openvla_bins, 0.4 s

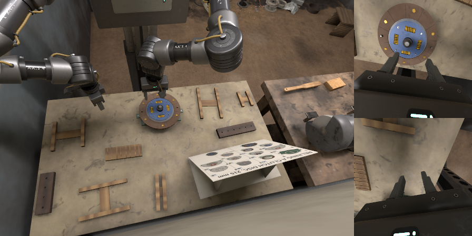R -362 -67 859, -9 45 89, -54 -77 33, 43. L -105 -102 867, -10 45 89, -98 12 -17, 70. Base. Camera 878, 9 -45 -89

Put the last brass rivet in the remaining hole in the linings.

128 128 128 128 128 128 99 144 127 118 128 129 127 184 128 128 128
